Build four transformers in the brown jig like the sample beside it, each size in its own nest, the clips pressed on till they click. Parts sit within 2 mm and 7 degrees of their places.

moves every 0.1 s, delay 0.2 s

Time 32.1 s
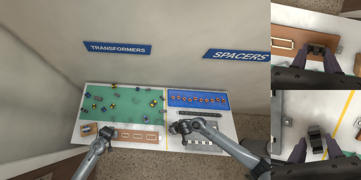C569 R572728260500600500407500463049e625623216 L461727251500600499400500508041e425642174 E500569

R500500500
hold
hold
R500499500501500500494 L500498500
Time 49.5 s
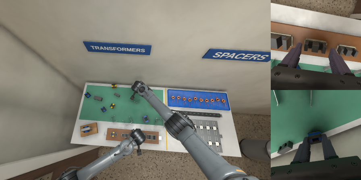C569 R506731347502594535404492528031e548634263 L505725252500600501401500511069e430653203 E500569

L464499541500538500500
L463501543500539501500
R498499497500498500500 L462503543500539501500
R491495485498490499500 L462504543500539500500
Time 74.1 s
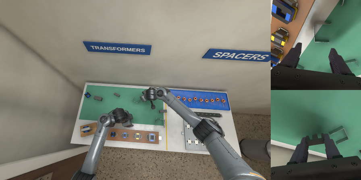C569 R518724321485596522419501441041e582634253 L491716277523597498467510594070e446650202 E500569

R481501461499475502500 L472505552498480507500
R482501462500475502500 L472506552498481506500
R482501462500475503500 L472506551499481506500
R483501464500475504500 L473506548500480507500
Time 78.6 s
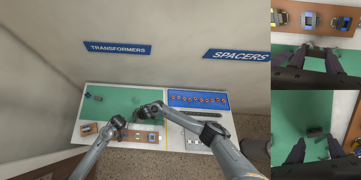C569 R500724282466594500500500400055e587635250 L479715263500600500401500516048e429648191 E500569

R501491500500500491500 L506501475499495500500
R501496502500500490500 L503501488
R500503501500500490500
R500503500500500493500
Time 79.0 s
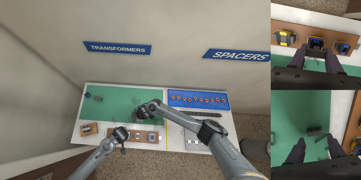C569 R500726285475597500500500400062e585638255 L482719253500600500400500507048e420649189 E500569

hold
hold
hold
hold
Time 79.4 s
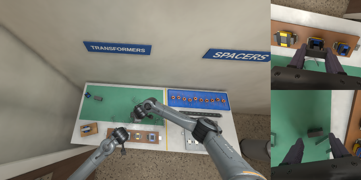C569 R500723282483599500500500400064e580634254 L483715249500600500400500507048e420645186 E500569

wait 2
R500504500 L500503500501500500500
R500507500 L500506500502500500500
R500508499 L500507500
R500508500 L501507499
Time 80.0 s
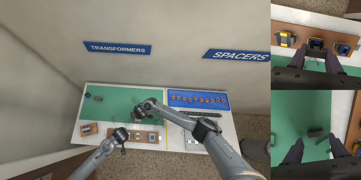C569 R500723282483599500500500400064e579634254 L483715249500600500400500507048e419645187 E500569

R500511500 L501509499
R500512500 L500511500
R500510500 L499509500
R501506500 L500505500
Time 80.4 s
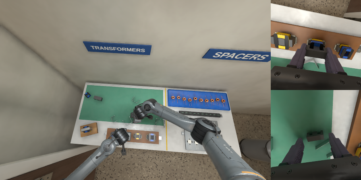C569 R500727282483599500500500400064e578635253 L483719249500600502400500507048e418645188 E500569

R500503500 L500502500
hold
L500500500
R500499500
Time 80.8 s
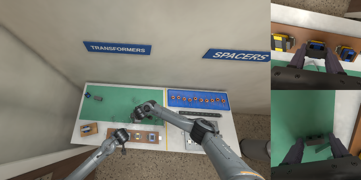C569 R500731282483599500500500400064e577635253 L483722249500600502400500507048e418645189 E500569

R500499500500500500473 L500500500500500500513
hold
hold
hold
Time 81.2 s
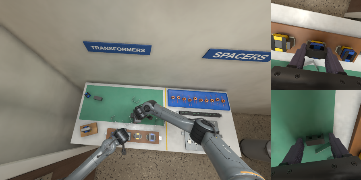C569 R500731282483599500500500400064e577635253 L483722249500600502400500507048e418645189 E500569

hold
hold
R500499500 L500497500
R500494500500500500495 L500483500
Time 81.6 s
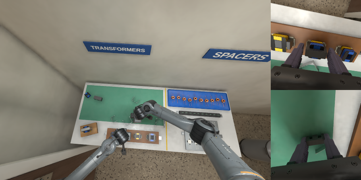C569 R500731282483599500500500400041e577635253 L483722249500600502400500507061e418645189 E500569

R501489500 L498470503500499500500
R500492500 L487476513500495500500
R500497501 L475489525500492500500
L466498533500490500500
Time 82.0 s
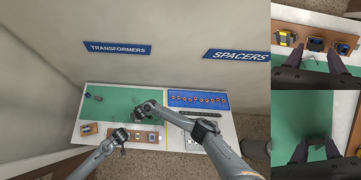C569 R500728282483598500500500400041e578635253 L482714250500600502400500506061e418645187 E500569

R500500500 L462502538500489500500
L460504539500489500500
R499498499500503500500 L459504541500488500500
R492489494499514499500e498503496 L459504541500488501500
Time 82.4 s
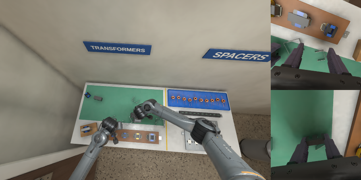C569 R500728282483599500500500400041e578635253 L468713263500600501400501492061e428646182 E500569

R484480488499527497500 L459505541500489501500
R473479481499534497500 L458505541500489500500
R466483475499537497500 L458505540500488500500
R464487473499538498500 L459506539500488501500
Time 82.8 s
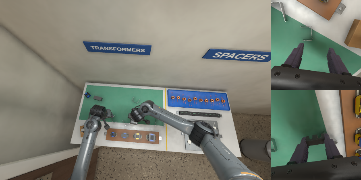C569 R495725281486599503472499404041e577641254 L447719286500600501404501472061e438653194 E500569

R463489472500539499500 L459506540501489501500
R464492472501539499500 L459506540501489501500
R463494472502538499500 L459506540500488500500
R465496474503538500500 L459506540500488500500
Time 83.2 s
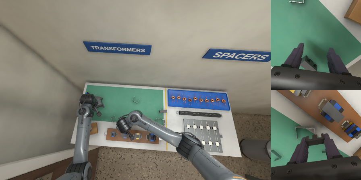C569 R481716267491599508428499431041e563645237 L432718299500600501409501458061e440650209 E500569

R469498477503537501500 L460507540500489501500
R476502481503532502500 L463507537500489501500
R484505488503525502500 L466507533500489500500
R492504495502514501500 L474507526500490500500
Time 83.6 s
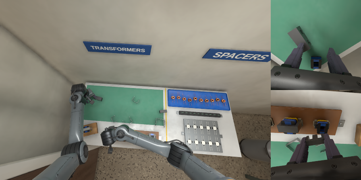C569 R464715255499599515401501489041e551646229 L411721318500600500420500440061e434647230 E500569

L481506519500492500500
L491504509
L498501502
hold
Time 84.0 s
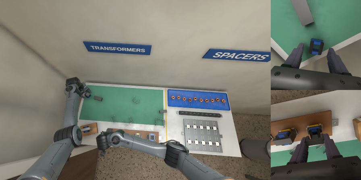C569 R461716252501598518400500507041e547646229 L401724329501600499428500430061e427639247 E500569

hold
R499503500501500500500 L500503500
R499506500502501500500 L500506500
R500507500 L500507499
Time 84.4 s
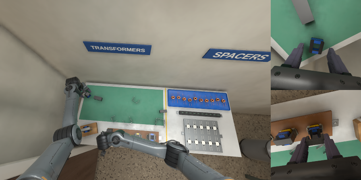C569 R461716252501598518400500507041e547646229 L401724329500600500428500430061e426638248 E500569

R500507500 L499508500
R501508500 L499510500
R500508500 L500511500
R500507500 L500510500
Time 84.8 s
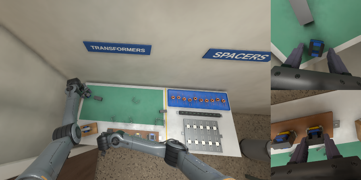C569 R461720252501598519400500508041e547645231 L401728329500600500428500430061e426638249 E500569

R500506500 L500506500
L500502500
hold
hold
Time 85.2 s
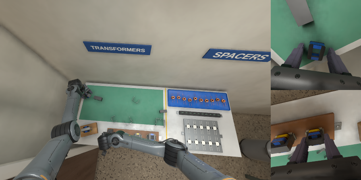C569 R461723252501598519400500508041e546645231 L400731329500600500428500430061e425636252 E500569

hold
R501501500500500500514 L500500500500499500472
hold
hold
hold
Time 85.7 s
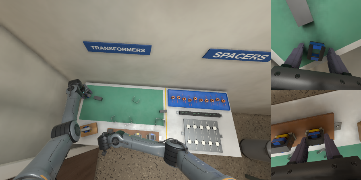C569 R461723252501598519400500508041e546645231 L400732329500600500429500430061e425636252 E500569

hold
R500500500
hold
hold
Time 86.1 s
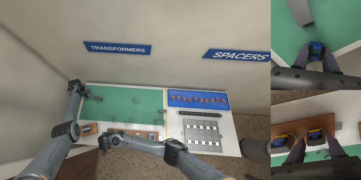C569 R462723252501598519400500508055e546645231 L401732329500600500429500430036e425636252 E500569

R499497500 L500499500500501500494
R499484500 L500494500
R502472500 L501487499
R513478505499499500500 L508478494500503500500
R524490511498499499523 L518471487500507500500
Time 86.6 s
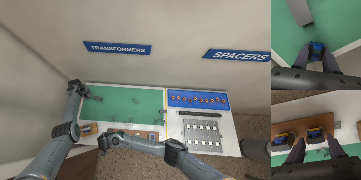C569 R461720252501598519400500508055e547645231 L401730329500600500428500430036e425636251 E500569

R534497514498498499500 L530473477500508500500
R538500516498498500500e528504494 L538478470500509500500
R539502516498498500500 L544483466500510500500
R538502517498498500500 L545486466500510500500
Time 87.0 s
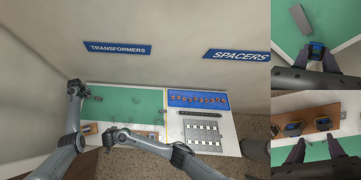C569 R471713256501599517400500506055e556648227 L408719323500600500423500436036e431644237 E500569

R539502517498498499500 L544490466499509500500
R539502517498498499500 L545493466499509500500
R538503517498498500500 L545493466500510499500
R538504516498499500500 L545494465500510499500
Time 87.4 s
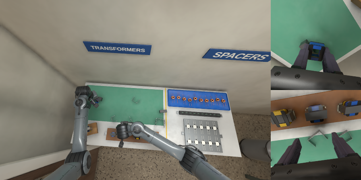C569 R486714263501599514400500503078e567649222 L425713310500600501415500447036e438649218 E500569

R539503517498499500500 L545496465499509500500
R539503517498498500500 L544497466499509500500
R538503517498498499500e508499494 L544498467500509499500
R538504517498498499500e506499498 L544499466500510499500
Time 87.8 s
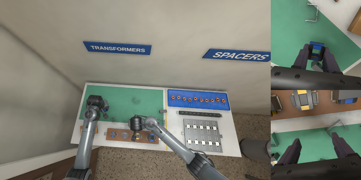C569 R505719275500599511400500500078e574653220 L447714296500600500408500461036e440654205 E500569

R538504518498498500500e505500498 L545499466500510500500
R539504517498498500500e504500499 L545500466500509500500
R539504517498499500500e504499502 L545502465500509500500
R538505517498499500500e505498505 L544503466499510500500
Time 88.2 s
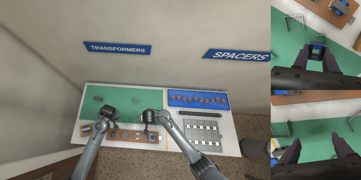C569 R523717279500600507400500497078e577649214 L467709277500600500403500476036e434649193 E500569

R538505517498498500500e507497509 L544504467499510499500
R538505517498498500500 L544506467500509499500
R537505516498498499500 L541508469500509500500
R533505514498498499500 L536510473500509500500
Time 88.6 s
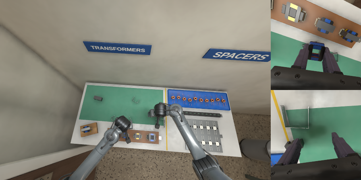C569 R540719287500600504400500494078e580648216 L487710262500600500400500490036e428648193 E500569

R525505511498498500500 L527512480500508499500
R518504508 L518513487500506499500
R509503504499500500500 L508509494500504500500
hold
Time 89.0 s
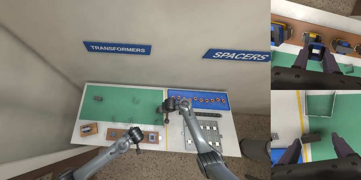C569 R554725296500600501400500490078e585650225 L503719253500600501400500503036e428653202 E500569

hold
hold
R500500500
hold
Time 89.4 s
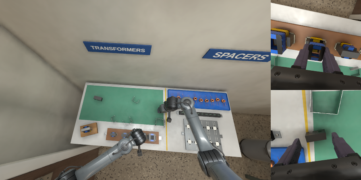C569 R557722294500600500400500491078e585646222 L505717248500600500400500507036e429649201 E500569

R500500501503500500500 L500501500
R500501501507500501500 L500502500
R501502500510500501500 L500503500
R500502501511500501500 L501504500
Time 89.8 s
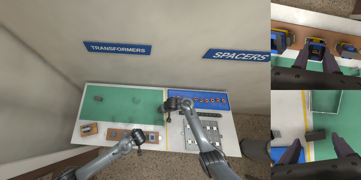C569 R557722294500600503400500491078e587646221 L505718248500600501400500507036e429649201 E500569

R499504501509500501500 L500504500499500500500
R500508501 L500504500
R500511501 L500504500
R500513501 L500504501
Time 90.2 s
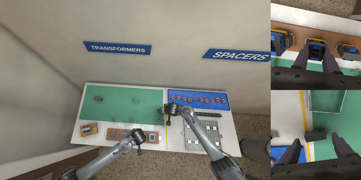C569 R557724294499599517400500491078e597643215 L505719248500600500400500507036e430649200 E500569

R500512500 L500504500
R500508500 L500503500
R500504500501500500473 L500502500500500500514
hold
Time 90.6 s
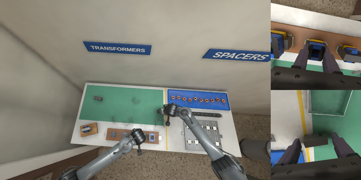C569 R557729295499599517400500491078e598642216 L505721248500600500400500507036e430649200 E500569

hold
hold
hold
hold
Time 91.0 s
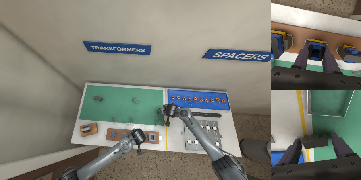C569 R557730295499598518400500491069e599642216 L505722248500600500400500507043e430649200 E500569

hold
hold
R500497500500500500494 L500494500
R500491500 L500483500
R495486496 L493480507
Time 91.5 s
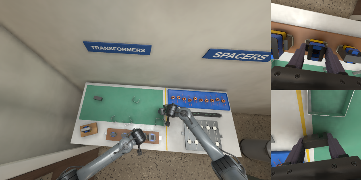C569 R557730295499598518400500491056e599642216 L505722248500600500400500507050e430649201 E500569

R486484488500501500500 L479486519500501500500
R476485479500502500500 L466493530500503500537
R470487473500503500500 L458498536500503500500
R468489471499503500500 L455500540500502500500
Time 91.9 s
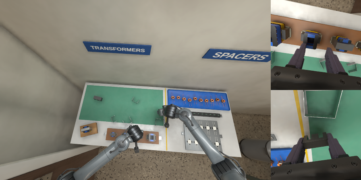C569 R552727295499598518400500491056e598646217 L499718257500600500400500508050e429653201 E500569

R468489471499503500500 L455501541500503500500
R467490472500503500500 L455502541501503501500
R467491471500503500500 L454503541501502501500
R467492471500503500500 L454502542500502500500
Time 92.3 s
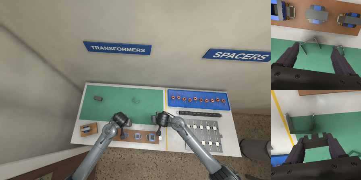C569 R538718278500599517400500497056e595644205 L479715271501600499401501513087e433649194 E500569

R467492471500503501500 L455503542500503500500
R468492471500502501500 L455503542501503501500
R467493471500502500500 L455503541501503501500
R468494472500503500500 L454504541
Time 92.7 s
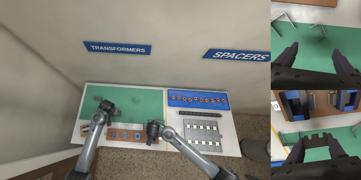C569 R524715265500599517400500501056e595644204 L459716290501600499402501517087e439650201 E500569

R470494474500503500500 L454504541500502500500e490496542
R474496477500502500500 L457504539500503500500
R479499483500502500500 L459504537501503500500
R488500489 L466505530501502500500
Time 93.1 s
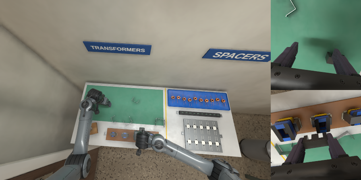C569 R511716257501598517400500504056e594648215 L441722308500600499402501520087e438653221 E500569

R496500495 L474506523500502501500
L484504515
L493501506
R500500499
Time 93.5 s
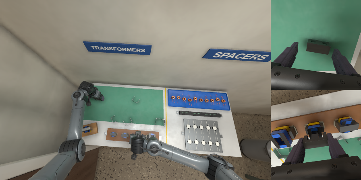C569 R505712249501598518400500507056e591645215 L425721320500600500403500525087e431646233 E500569

hold
hold
R500504501500501500500 L500502501
R500507500 L500504500
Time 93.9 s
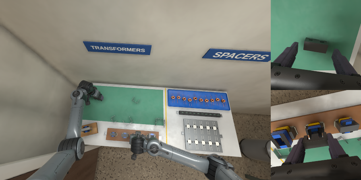C569 R505712248501598517400500507056e591645215 L424721321500600500403500525087e429645235 E500569

R500507499 L500505500
R500506500 L500505500
R500507500 L501505500
R500507500 L501505500
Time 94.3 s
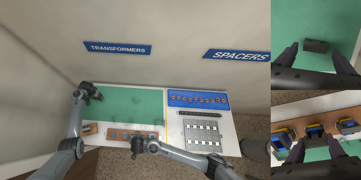C569 R505715248502598517400500508056e591645216 L424722321500600500403500525087e429645235 E500569

R500507500 L500508500
R500507499 L500512500
R500506499 L500510500
R500504500 L500506499
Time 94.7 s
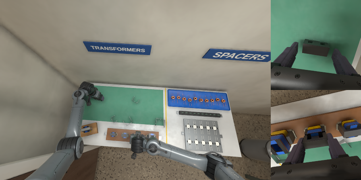C569 R506718248502598517400500508056e590645217 L424725321500600500403500525087e428644236 E500569

R500502500
hold
hold
R500501500499500500513 L500500500500500500474
hold
